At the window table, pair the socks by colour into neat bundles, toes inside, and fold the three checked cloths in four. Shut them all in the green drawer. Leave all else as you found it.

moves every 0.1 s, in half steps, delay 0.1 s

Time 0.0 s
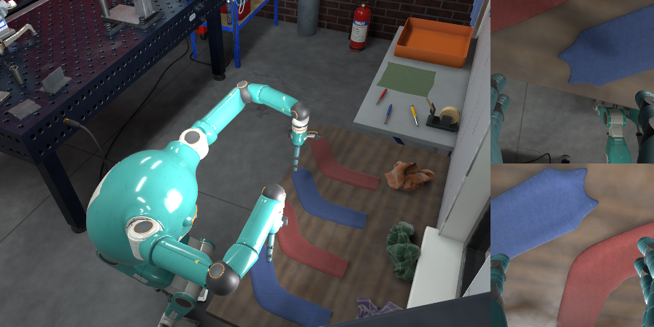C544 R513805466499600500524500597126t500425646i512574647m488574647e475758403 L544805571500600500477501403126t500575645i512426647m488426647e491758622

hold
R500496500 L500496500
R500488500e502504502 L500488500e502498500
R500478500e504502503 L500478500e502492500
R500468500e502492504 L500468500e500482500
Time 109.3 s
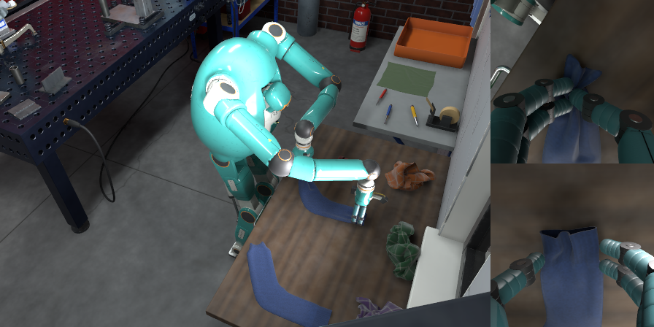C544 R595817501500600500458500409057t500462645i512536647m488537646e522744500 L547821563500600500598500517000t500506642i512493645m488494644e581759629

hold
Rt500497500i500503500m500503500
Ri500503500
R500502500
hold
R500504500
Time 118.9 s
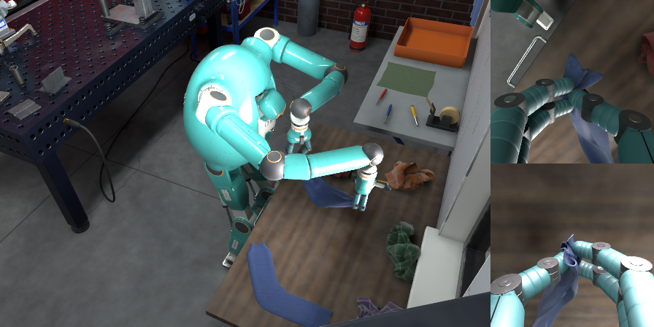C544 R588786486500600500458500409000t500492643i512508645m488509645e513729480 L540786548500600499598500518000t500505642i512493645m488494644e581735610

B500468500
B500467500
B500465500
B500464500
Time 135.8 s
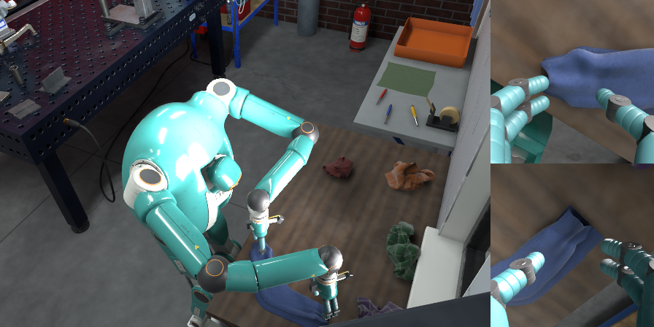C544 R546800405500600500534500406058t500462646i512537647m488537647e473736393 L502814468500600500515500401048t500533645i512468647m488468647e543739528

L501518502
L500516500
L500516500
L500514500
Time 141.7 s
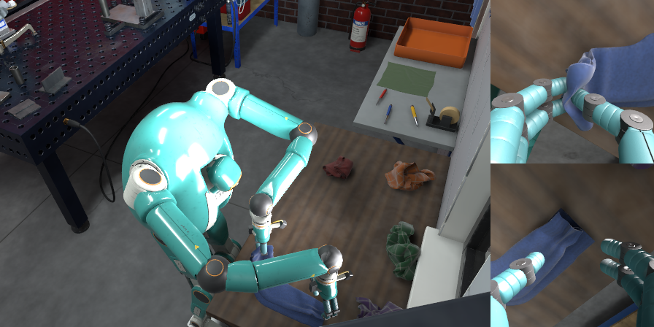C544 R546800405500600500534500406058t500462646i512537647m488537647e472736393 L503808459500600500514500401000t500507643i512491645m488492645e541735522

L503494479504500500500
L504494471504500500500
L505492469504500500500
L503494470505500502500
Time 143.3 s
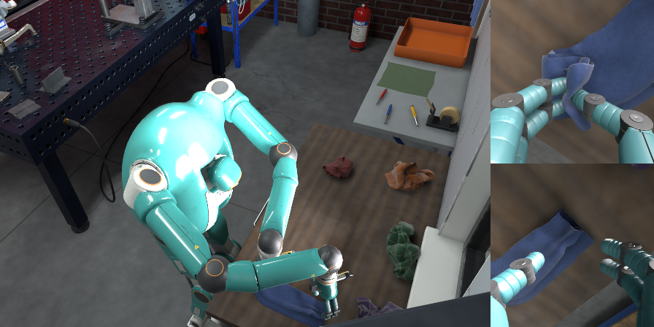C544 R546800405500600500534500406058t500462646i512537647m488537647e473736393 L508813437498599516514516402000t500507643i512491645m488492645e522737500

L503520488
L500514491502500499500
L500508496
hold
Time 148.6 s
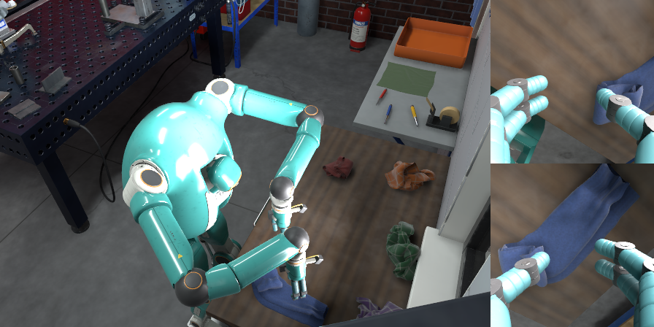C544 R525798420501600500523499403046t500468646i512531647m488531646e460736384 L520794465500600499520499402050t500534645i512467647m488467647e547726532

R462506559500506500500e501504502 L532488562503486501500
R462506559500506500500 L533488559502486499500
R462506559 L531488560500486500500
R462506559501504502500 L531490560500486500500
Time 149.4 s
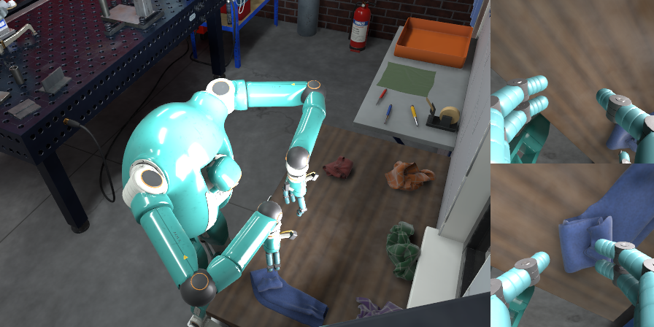C544 R508800445500600499515499401046t500468646i512531647m488531646e462741386 L534789492500600499540500408050t500534645i512467647m488467647e552721562

R490502516 L508496516
hold
R500500500
hold
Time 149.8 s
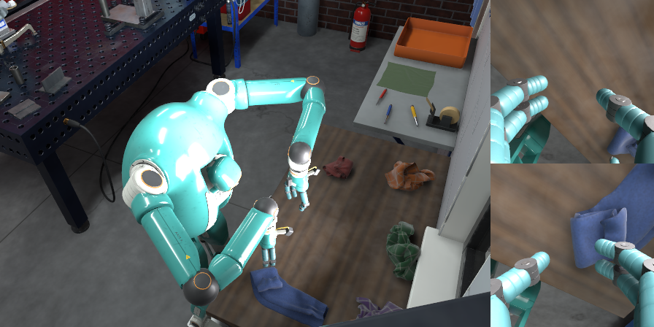C544 R506801448499600500514500401046t500468646i512531647m488531646e463742388 L535789495500600500542500409050t500534645i512467647m488467647e552720567

R500500500
R497506499500498500500
R496516495500496500500
R493528495500496500500 L500500500
R492534493501494497500
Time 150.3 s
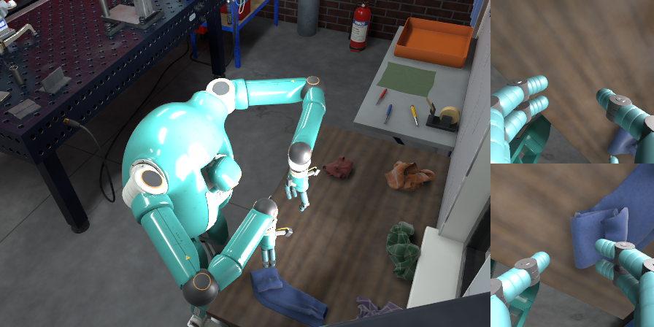C544 R506802448499600500515500401046t500468646i512531647m488531646e463743388 L535789495500600500542500409050t500534645i512467647m488467647e552720567

R489538492500492500500
R489536492500492500500
R490536494500494500500
R492532493500496500500
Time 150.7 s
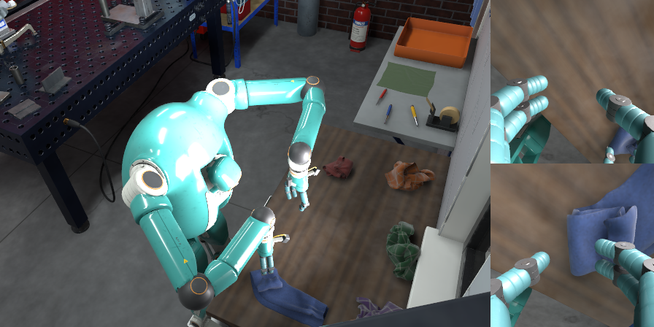C544 R503810447500600500520500402046t500468646i512531647m488531646e459747387 L535789495500600500542500409050t500534645i512467647m488467647e552720567

R496526495500498500500
R499518498
R498516501e500500500
R500516500
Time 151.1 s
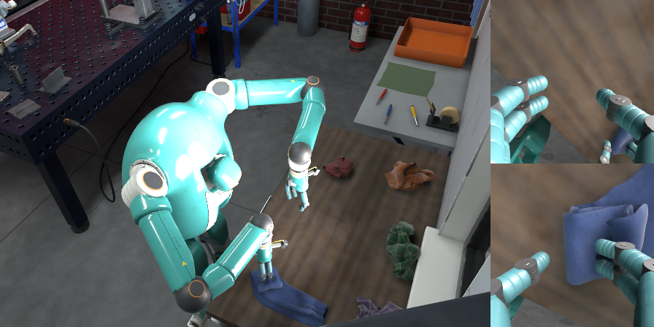C544 R502816446500600500522500403046t500468646i512531647m488531646e457749387 L535789495500600500542500409050t500534645i512467647m488467647e552720567

R502514499
R500516500
R498514501
R498512501i500501500
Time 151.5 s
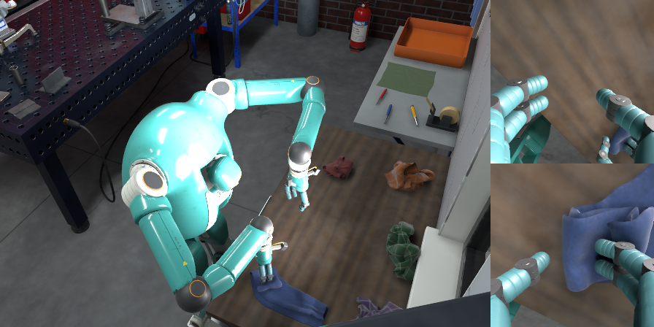C544 R502819446500600500522500402046t500468646i512530647m488531646e457750387 L535789495500600500542500409050t500534645i512467647m488467647e552720567

Rm500501501
hold
Ri500502500m500501502
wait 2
Rt500502500i500500501m500499502
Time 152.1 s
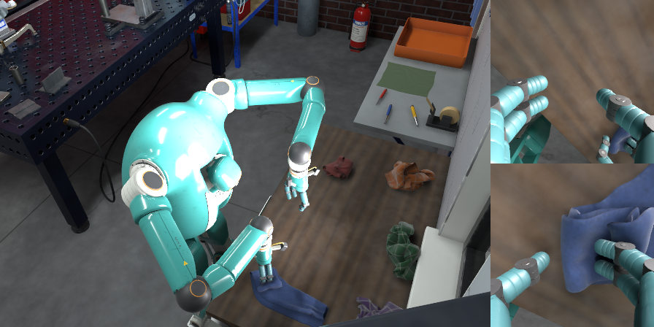C544 R502819445500600499522499402045t500469645i512530646m488530646e458750387 L535789495500600500542500409050t500534645i512467647m488467647e552720567

Rt500504499i500498500m500499501
Rt500502500i500499501
Rt500504499i500497500m500497500
Rt500501501i500499501m500500501
Rt500503500i500498500m500499501
Rt500509498i500493499m500493500
Rt500501500i500499500m500501501
Rt500505499i500495499m500496500
Rt500497501i500499500m500500501
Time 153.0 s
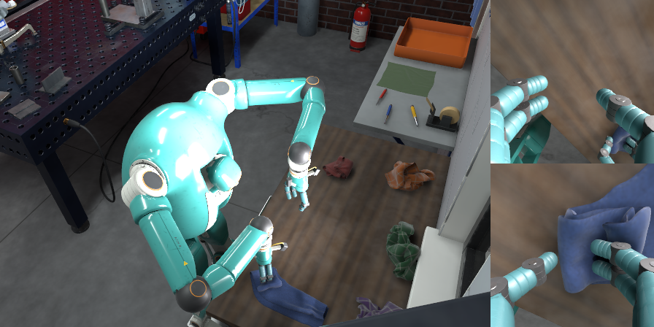C544 R503819445500600498522498402035t500475645i512526646m488528645e458750387 L535789495500600500542500409050t500534645i512467647m488467647e552720567

Rm500497501
hold
Rt500501500i500497500
Rt500501500i500500501m500501501
Rt500508498i500495499m500496500
Rt500501500i500497500m500497501
R499510503
hold
Rm500497502
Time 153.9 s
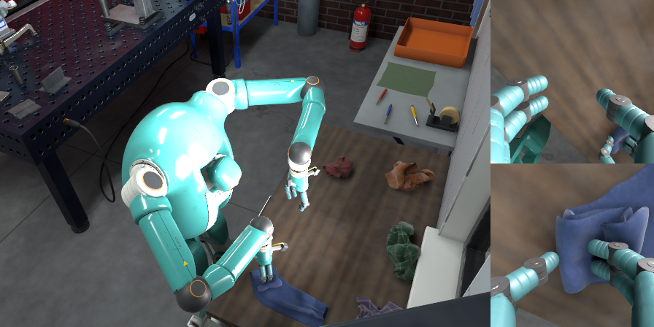C544 R503819445500600498522498402031t500477645i512524646m488526646e458750387 L535789495500600500542500409050t500534645i512467647m488467647e552720567

Rm500497501
R497510504t500503499i500497499m500498500
Rt500512497i500491498m500492499
Rt500501500i500499500m500500501
Rt500507498i500494499m500494500
Rt500513495i500488497m500487498
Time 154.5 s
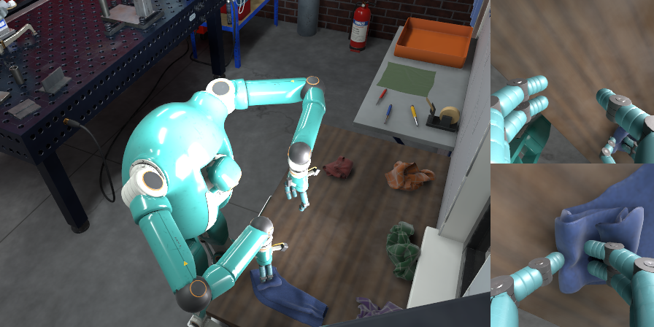C544 R503819445500600499522499402023t500482644i512520645m488523645e458750387 L535789495500600500542500409050t500534645i512467647m488467647e552720567

Rt500520491i500483494m500482495
Rt500517493i500485495m500484496
Ri500489497m500489497
Rt500505499i500492499m500495500
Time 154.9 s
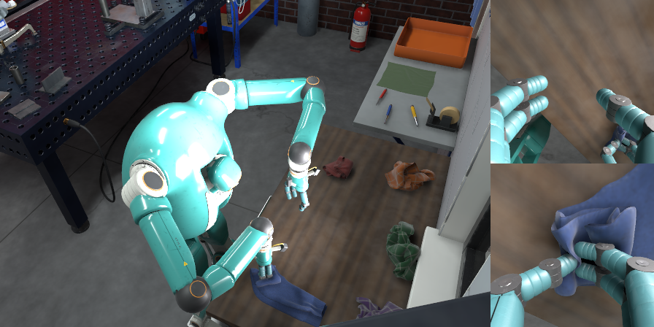C544 R502820445500600499522499403000t500496639i512510643m488510642e457751387 L535789495500600500542500409050t500534645i512467647m488467647e552720567

Rt500506498m500495499
Rt500505499m500495500
Rt500509496i500489496m500493498
Rt500509496
Rt500512494i500487495m500490496
Rt500513494
Ri500486495m500489496
Ri500486494
Rt500513493i500485494
R499508503m500488495
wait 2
Rt500514492
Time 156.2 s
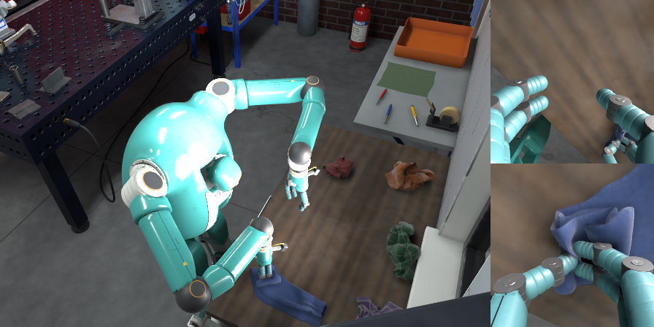C544 R503820445500600499522499402000t500497641i512509645m488508644e457750387 L535789495500600500542500409050t500534645i512467647m488467647e552720567

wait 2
R498502501
R497498499
R499492498500498500500i500485493
R500484496
R501478493500498500500
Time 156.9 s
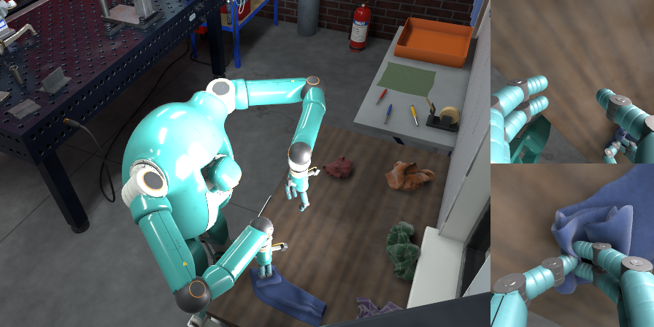C544 R502819445500600499523499403000t500497641i512508645m488508644e457750387 L535789495500600500542500409050t500534645i512467647m488467647e552720567

R501478493501496502500
R504478489500492500500
R506476484500488500500
R506476480500486500500
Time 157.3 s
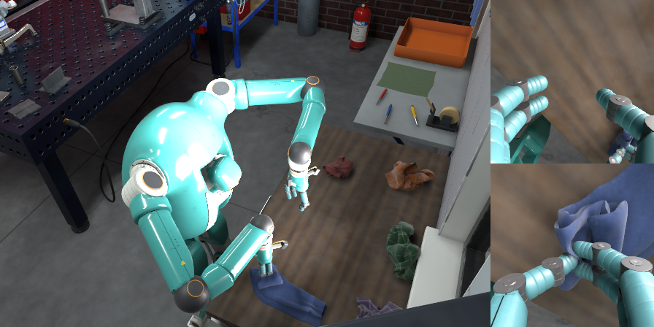C544 R503814443500600500526500403000t500497641i512508645m488508644e457747385 L535788495500600500542500409050t500534645i512467647m488467647e552720567

R506478480501486502500
R506478480501486502500
R507480479500484500500
R509486478503480501500
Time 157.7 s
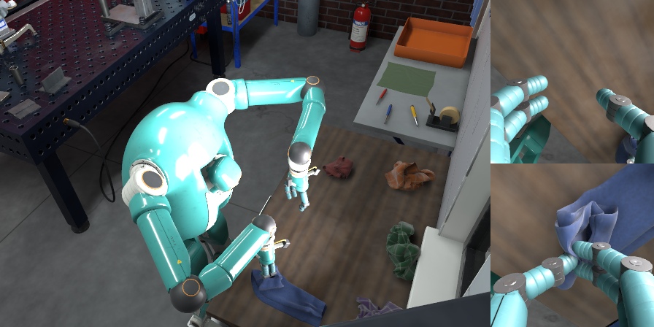C544 R504809439500600500536500407000t500497641i512508645m488508644e455742383 L535788495500600500542500409050t500534645i512467647m488467647e552720567

R512492474504478503500
R516494472504476503500
R516492472504474503500
R516492472504474503500
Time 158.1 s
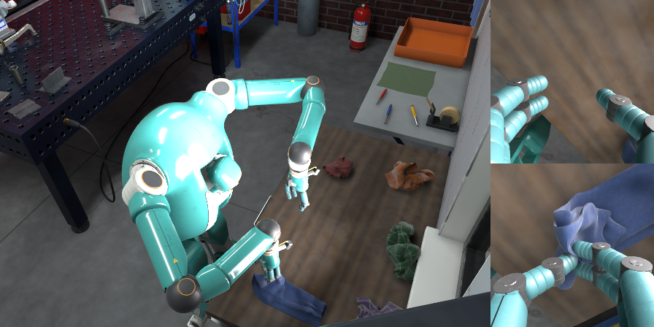C544 R507806433498600502551503414000t500497641i512508645m488508644e454739382 L535789495500600500542500409050t500534645i512467647m488467647e552720567

R516496474504474503500
R518502478504476503500
R521506479504476505500
R522508481503476505500
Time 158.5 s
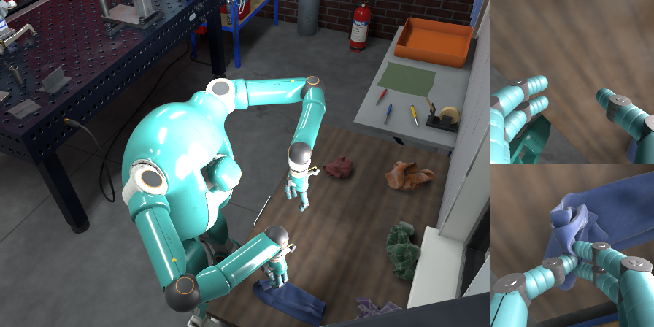C544 R511805428496600504566506426000t500497641i512508645m488508644e454737381 L535789495500600500542500409050t500534645i512467647m488467647e552720567

R524508480503476505500m500488495
R524508480504478505500
R522510481504478505500
R520512481504482505500
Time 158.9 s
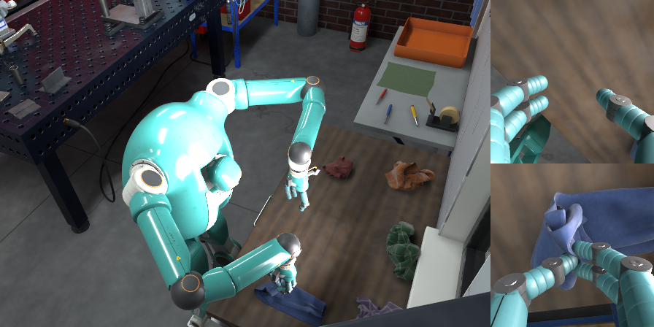C544 R516807424491599506578511439000t500497641i512508645m488508644e457737383 L535789495500600500542500409050t500534645i512467647m488467647e552720567

R519516484503486505500
R518520487503488505500
R517522490503490505500
R517522490504492503500
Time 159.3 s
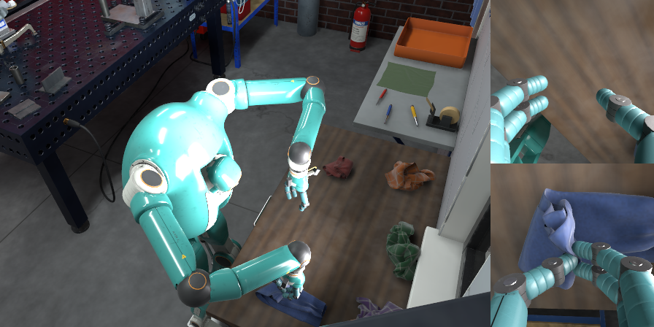C544 R520810420486599508585516449000t500497641i512508645m488508644e461739385 L535789495500600500542500409050t500534645i512467647m488467647e552720567

R517520490504492503500
R514516491502494504500
R511512495501496502500
R505506497501498502500
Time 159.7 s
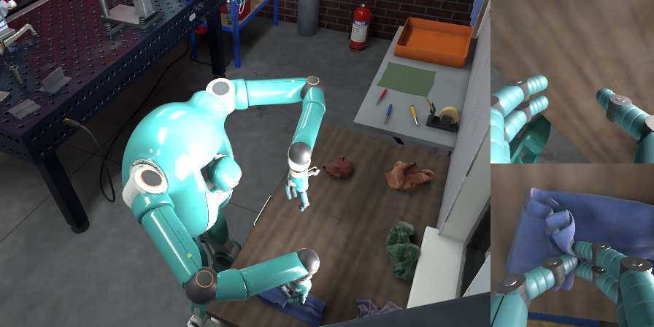C544 R523815418482598509587520454000t500497641i512508645m488508644e465741388 L535789495500600500542500409050t500534645i512467647m488467647e552720567

hold
hold
hold
R502502499
R505504497
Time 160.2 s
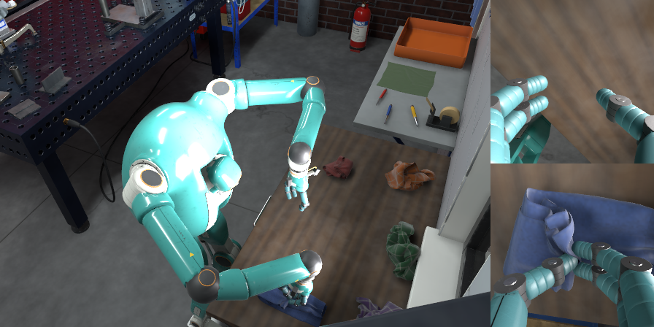C544 R524815418481598509587521455000t500497641i512508645m488508644e466742389 L535789495500600500542500409050t500534645i512467647m488467647e552720567

R507504497
R508504498499500498500t500512494i500487495m500490496
R508502498t500508497i500491497m500494498
R505500497498500496500t500506498i500493497m500495498
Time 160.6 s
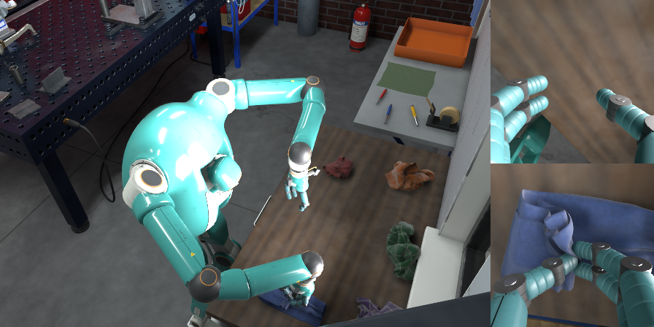C544 R525816417482598509587520455000t500497641i512508645m488508644e466742390 L535789495500600500542500409050t500534645i512467647m488467647e552720567

R505498497497500495500t500502499i500496498m500498499
R504500498t500494502i500502500m500503501
R504500498498500496500t500487503i500508501m500508502e501492497
R505500497498500496500t500488503i500507501m500506502
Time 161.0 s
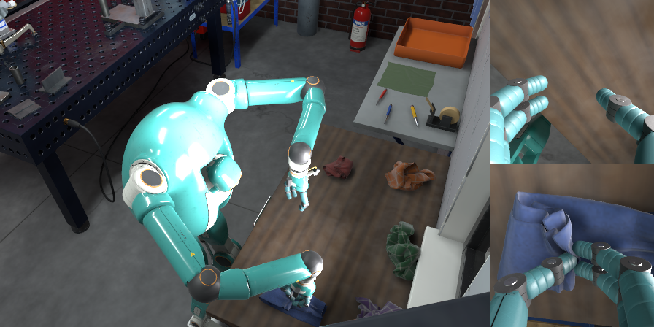C544 R526816417484598508588518455000t500495642i512508646m488509645e466742390 L535789495500600500542500409050t500534645i512467647m488467647e552720567

R505498497498500496500t500488502i500510501m500509501
R504500498498500496500t500494501i500505500m500504500
R504498498498500496500t500493500i500506500m500506500
R504498498498500496500t500496500
